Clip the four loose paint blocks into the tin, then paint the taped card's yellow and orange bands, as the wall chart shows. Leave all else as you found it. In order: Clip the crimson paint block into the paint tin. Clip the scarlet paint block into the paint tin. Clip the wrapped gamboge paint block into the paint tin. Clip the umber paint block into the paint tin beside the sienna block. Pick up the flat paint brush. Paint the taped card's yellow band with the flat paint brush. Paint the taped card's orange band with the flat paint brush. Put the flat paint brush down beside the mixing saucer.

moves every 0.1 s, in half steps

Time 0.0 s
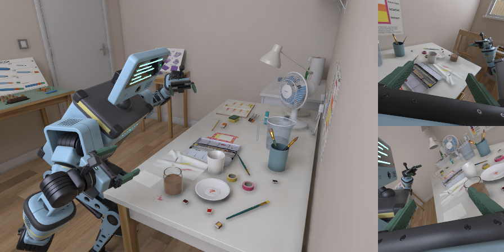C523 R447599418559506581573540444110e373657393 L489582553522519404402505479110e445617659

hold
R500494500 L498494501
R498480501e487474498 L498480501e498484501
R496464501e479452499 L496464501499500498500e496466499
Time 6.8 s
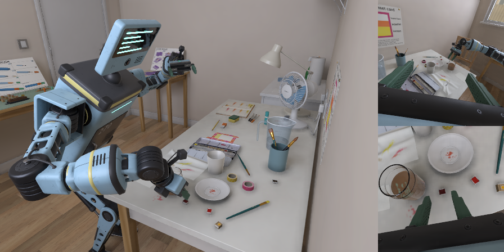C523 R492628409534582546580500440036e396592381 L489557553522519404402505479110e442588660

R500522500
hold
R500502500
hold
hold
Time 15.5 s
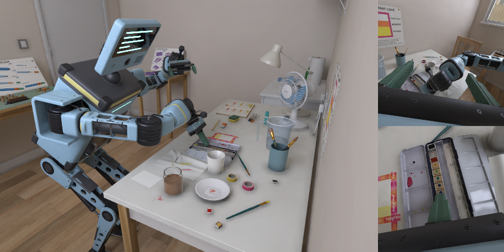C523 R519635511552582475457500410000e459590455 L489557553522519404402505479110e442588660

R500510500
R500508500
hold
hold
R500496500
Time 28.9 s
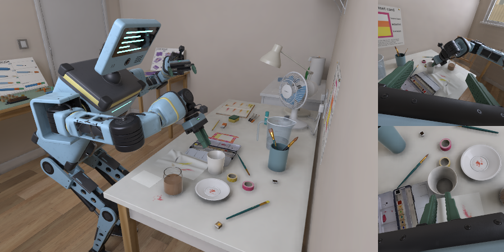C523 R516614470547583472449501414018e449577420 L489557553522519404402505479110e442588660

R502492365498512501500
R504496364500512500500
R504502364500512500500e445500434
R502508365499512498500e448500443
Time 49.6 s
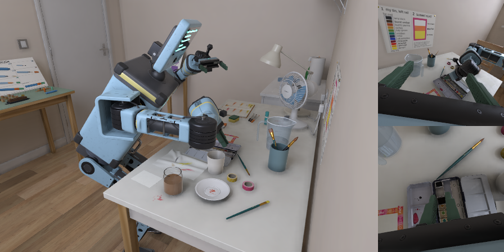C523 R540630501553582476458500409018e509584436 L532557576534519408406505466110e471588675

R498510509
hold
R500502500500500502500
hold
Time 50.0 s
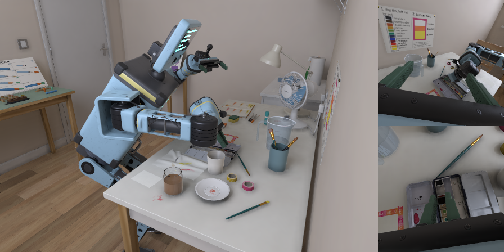C523 R540631501552582475456500410018e510583438 L532557576534519408406505466110e471588675

R500500500
R504500499504500497500e497494494
R515502495513500494500e490484479
R525504491519500490500e483486464
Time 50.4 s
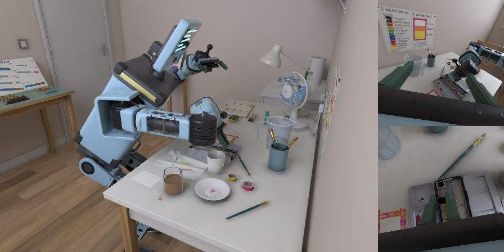C523 R542631501554582480456507410018e509581436 L532557576534519408406505466110e471588675

R526508489523500490500e480502455
R523508490523500490500
R513508494517500493500
R506504497509500496500
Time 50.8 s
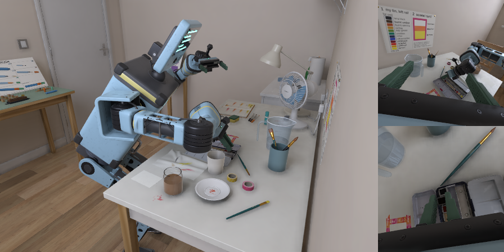C523 R546633499559580491457522412018e505583428 L532557576534519408406505466110e472588675

R502506500
R500508500
R500508500
R500506498
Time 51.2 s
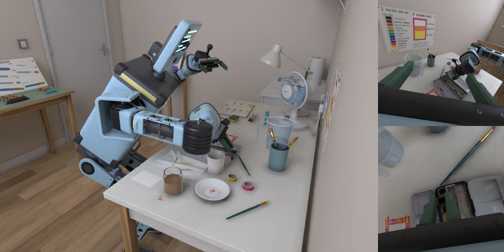C523 R546634499559580491457522412018e504584427 L532557576534519408406505466110e471588675

R497502494
R497502492496500501500
R499504496489500504500
R500504500483500507500
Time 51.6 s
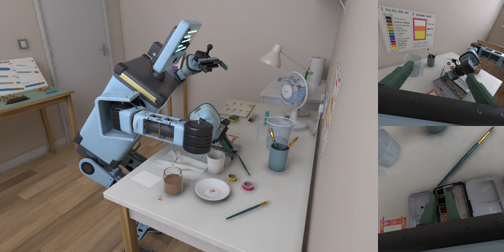C523 R546635498558581487457517411018e505584428 L532557576534519408406505466110e471588675

R500506502483500509500
R500504502489500506500
R500502502494500503500
R500502500498500500506
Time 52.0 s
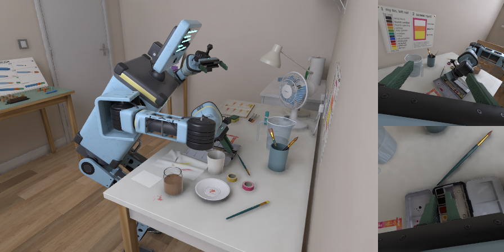C523 R546636498555582481456509411020e507583432 L532557576534519408406505466110e471588675

hold
R500500500
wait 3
R500494500
R500488500498500500500
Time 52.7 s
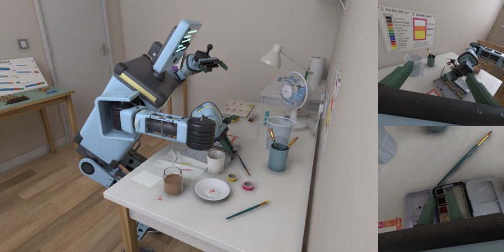C523 R546635498555582481456509410024e507583432 L532557576534519408406505466110e471588675

R502486502491500504500
R504490501485500507476
R504494501489500506500
hold
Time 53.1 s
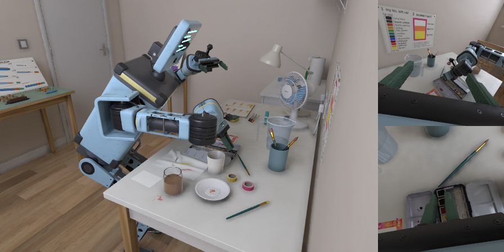C523 R546633498552582475456500410009e509581436 L532557576534519408406505466110e471588675

hold
R500502500
R500506500e500496502
R500508500
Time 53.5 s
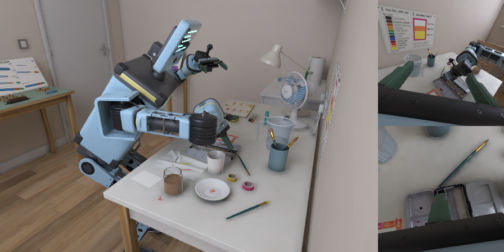C523 R546634498552582475456500410000e509580436 L532557576534519408406505466110e471588675

R500508500
R500512500
R500512500
R500510500
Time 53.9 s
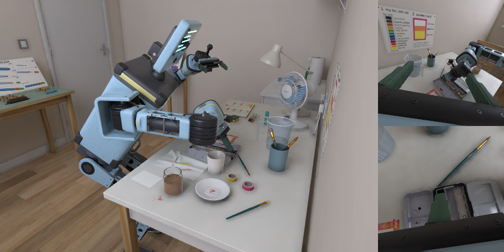C523 R546636498552582475456500410000e509581436 L532557576534519408406505466110e471588675

R498508500
hold
hold
R500496500
R500484498
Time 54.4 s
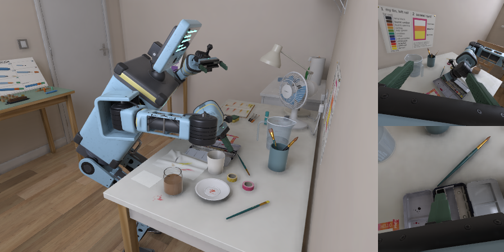C523 R546636498552582475456500410000e509581436 L532557576534519408406505466110e471588675

R503474493
R505468483502502500500
R514462455509510494500
R520460423518520489500
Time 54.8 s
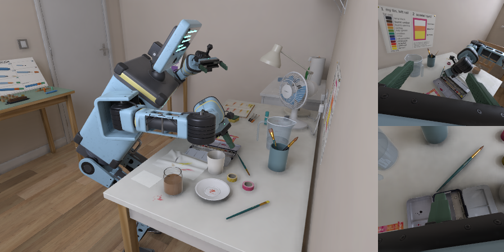C523 R547630496552582476455502411000e507578431 L532557576534519408406505466110e471588675

R523466402532530484500e435496402
R519474395541540480540e420508395
R515482396545544481540e413518404
R508490401548544483540e406524411
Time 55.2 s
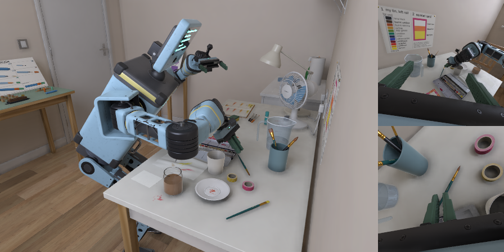C523 R552623472557580484434533432016e491580410 L532557576534519408406505466110e471589675

R505492406550544485529e405522424
R501494408552544486500e400520433
R498498411553544488500e400516443
R494498414553544490500e400510451
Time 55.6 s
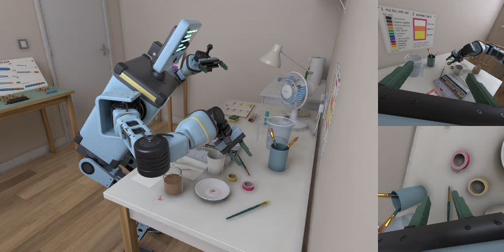C523 R553622454562579494424557469045e469584395 L532557576534519408406505466110e471589675

R490500414554542494500
R488502415555542498500
R485504417555542500500
R483506418555540502500
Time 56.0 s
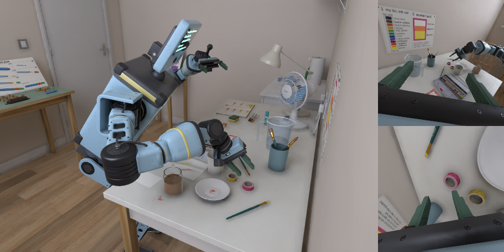C523 R550622436564577505424562519045e450585388 L532557576534519408406505466110e471588675

R479506420556540506500
R475508421556540508500
R471510422557540510500
R467514423557538514500
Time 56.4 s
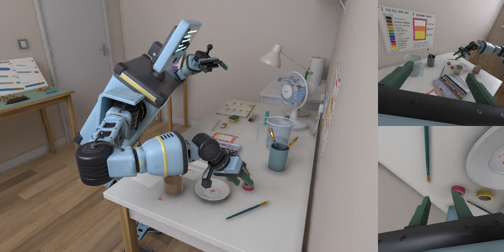C523 R545624416564574520437537568045e434583387 L532557576534519408406505466110e472588675

R466518427554534515500
R468522437546530516500
R476524456533522512500
R485522476520514509500
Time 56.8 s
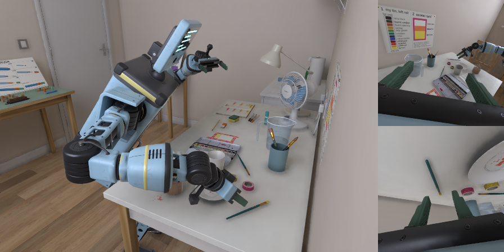C523 R538628403562572530452504588045e427582387 L532557576534519408406505466110e471588675

R494514489509506504500
hold
hold
hold
hold
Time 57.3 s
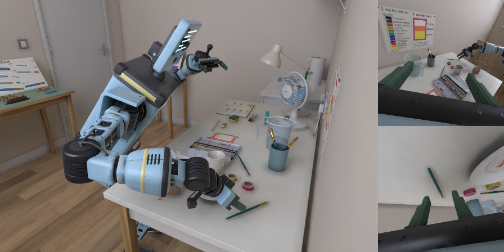C523 R537630401562572532455500589045e427582387 L532557576534519408406505466110e471588675

R513504506
R528510511500500500477
R546518516
R554524517
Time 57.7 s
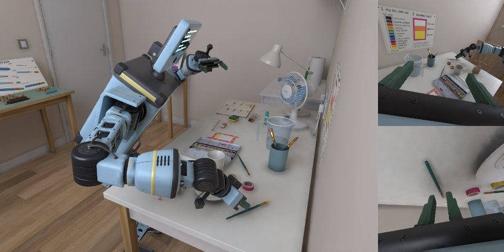C523 R545632404562572532454500589022e432584387 L532557576534519408406505466110e471588675

R543528512
R523528506
R507522503e510498500
R500516502
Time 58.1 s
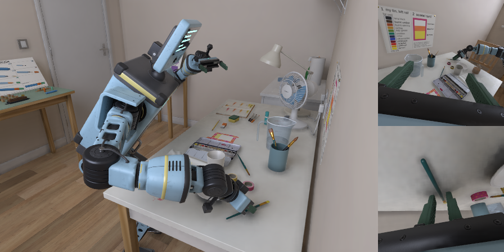C523 R549638405562572532454500589022e439586387 L532557576534519408406505466110e471588675

hold
R500506498
hold
hold
R500502500500502500496
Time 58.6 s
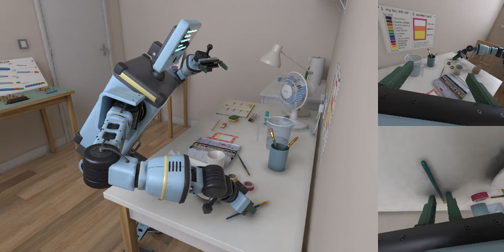C523 R549638405562572532455500589022e439586387 L532557576534519408406505466110e471588675

R500500500500502500478
hold
hold
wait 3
R500498500
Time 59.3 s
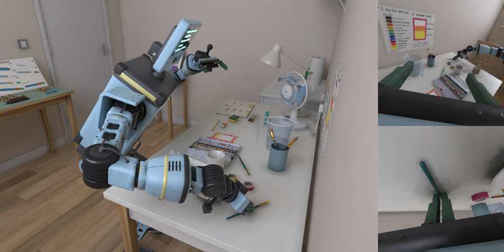C523 R549638405562572531455500589006e439586387 L532557576534519408406505466110e471588675

R500484500
R500464500
R496432503498498500500
R495408505493494497500
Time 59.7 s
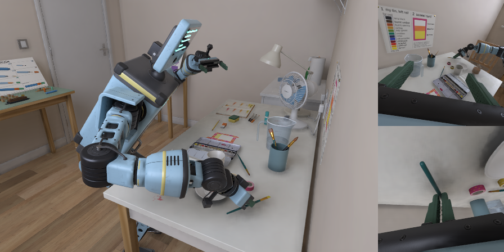C523 R549630405562572531455500589006e438585387 L532557576534519408406505466110e471588675

R489406506480478489500
R483420509464462482500
R484440511455454478500
R484458511453452476500
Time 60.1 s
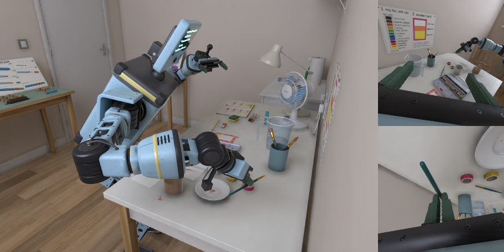C523 R546613407563572529437526573006e434582387 L532557576534519408406505466110e471588675

R483468509453452478500
R485472509453452478500
R485476509453452478500
R483478509452452480500
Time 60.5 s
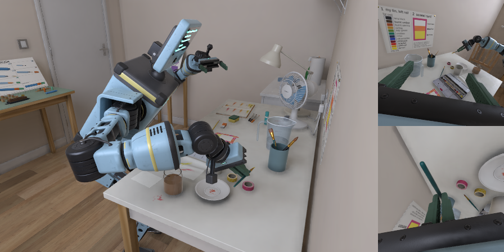C523 R542607409565571527425557532006e431581387 L532557576534519408406505466110e471588675

R483480507452454480500
R485482507452454480500
R485482507452452480500
R485484507452452480500
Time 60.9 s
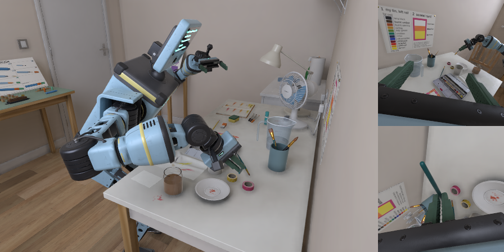C523 R539603411567571524429570489006e427580387 L532557576534519408406505466110e471588675

R485484505450452483500
R485484505450454483500
R487484504450454483500
R487484504450454483500
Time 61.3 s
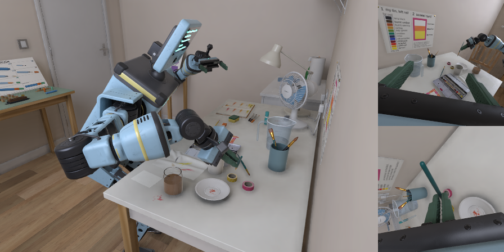C523 R536599412568570521455563436006e424579387 L532557576534519408406505466110e471588675

R484484503450452485500
R484484503448452485500
R487482504448454485500
R485480505449454487500
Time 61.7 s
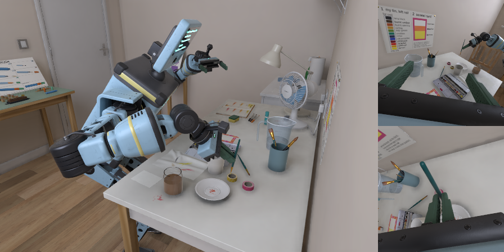C523 R532595413570569518489535407006e421578387 L532557576534519408406505466110e471588675

R484478503451456489500
R484476503457462488500e492502499
R487478504470472491500e494506499
R489480506481484495500
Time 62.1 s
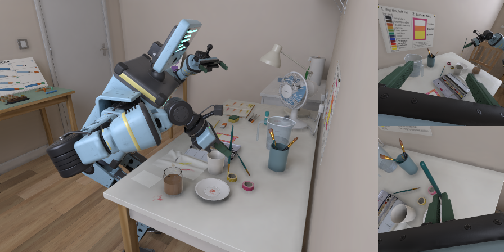C523 R529590414571569515517504402006e419578388 L532557576534519408406505466110e471588675

R494488503492492499500
hold
R500500500500500500500
hold
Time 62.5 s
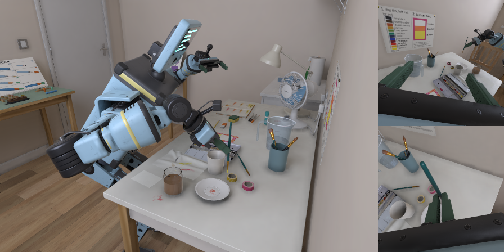C523 R528589414571569515521500402006e420578388 L532557576534519408406505466110e471588675

R500500500
B499500500
B492501500
B479503501
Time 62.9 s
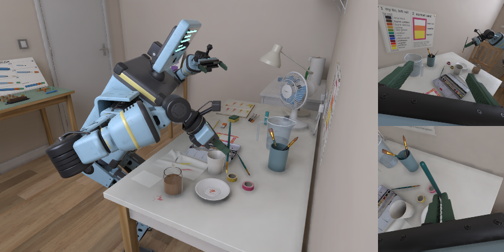C523 R528589414570569515520500402006e418578388 L532557576534519408406505466110e470588676

B465506501
B453509502
B445510502
B441510502
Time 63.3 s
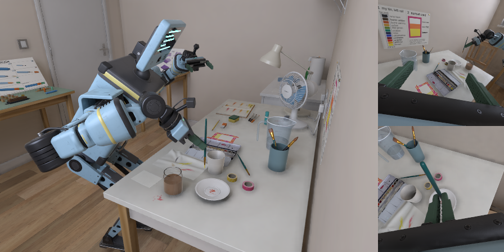C523 R507589422571569515521500402006e401578394 L510557584535519408406505466110e452588682

B442510502
B447509502
B455508502
B466506501
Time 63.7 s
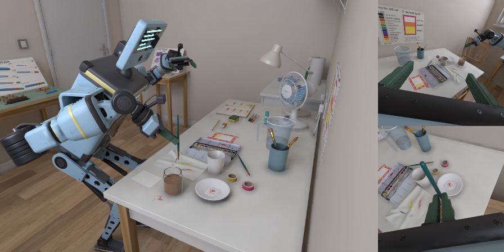C523 R486589429571569515521500402006e380578401 L488557591535519408407506465110e429588689

B480504500
hold
hold
hold
